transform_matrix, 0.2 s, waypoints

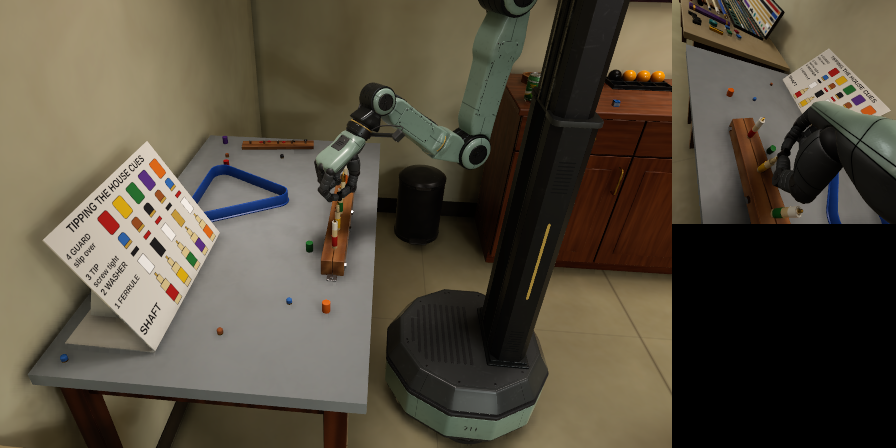R 456 265 135, 3 3 -100, 74 67 4, 1, tips 22 41 128, 25 68 131, 8 54 76, -13 51 68. Base. Camera 346 1323 767, 9 -83 -55, -99 -11 1
matrix: -0.675 0.738 0.027 0.456 0.738 0.674 0.028 0.265 0.002 0.039 -0.999 0.135; gripper: 0.001; thumb: 0.022 0.041 0.128; index: 0.025 0.068 0.131; middle: 0.008 0.054 0.076; ring: -0.013 0.051 0.068
base: 0.000 0.000 0.000

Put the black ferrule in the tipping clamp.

matrix: -0.675 0.737 0.027 0.457 0.738 0.674 0.028 0.265 0.002 0.039 -0.999 0.134; gripper: 0.000; thumb: 0.023 0.045 0.126; index: 0.026 0.063 0.129
